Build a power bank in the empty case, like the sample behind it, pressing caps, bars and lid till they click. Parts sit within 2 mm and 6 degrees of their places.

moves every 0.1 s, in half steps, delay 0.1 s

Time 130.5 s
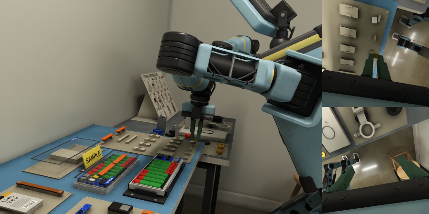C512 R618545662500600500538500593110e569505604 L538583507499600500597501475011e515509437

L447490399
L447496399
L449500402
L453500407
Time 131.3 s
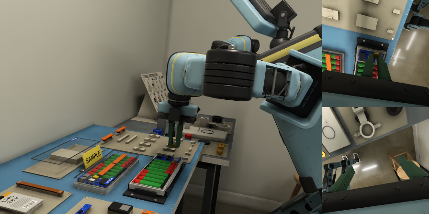C512 R618545662500600500538500593110e569505604 L518579467500600500597500475011e539518393

L486518474
L493520490
L497514499
L500508500
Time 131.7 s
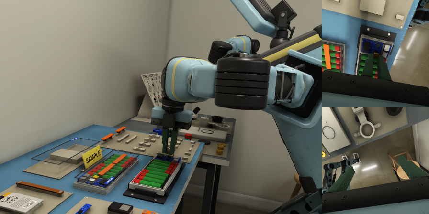C512 R618545662500600500538500593110e569505604 L514583460500600499597500475011e543520390

hold
hold
hold
L500506500
L501510502e497496499
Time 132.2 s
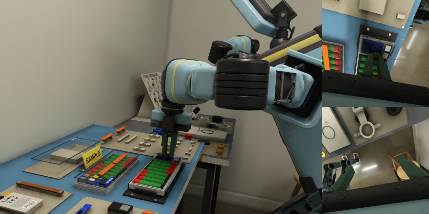C512 R618545662500600501538500593110e569505604 L514584460500600499597500475011e543521390

L499510503e497496499
L498510501e497500499
L500508500
L500506500
